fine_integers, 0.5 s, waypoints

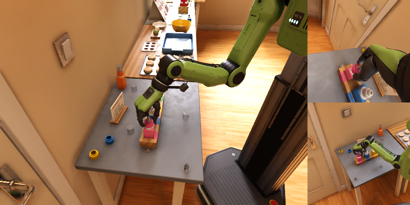R 581 -99 117, 0 0 -100, 99 17 0, 25, tips 13 18 125, 18 71 126, 6 45 69, -10 42 61. Base. Camera 738 396 657, -26 -71 -65, -93 36 -2
58109,-9904,11694,-20222,-24026,-37,2468,1344,1848,12454,1780,7097,12566,621,4535,6892,-991,4236,6112,0,0,0

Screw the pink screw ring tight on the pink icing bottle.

58174,-9944,11735,-20225,-24024,-33,0,549,3744,12364,2706,5155,12284,619,4531,6898,-989,4235,6121,1,0,-1
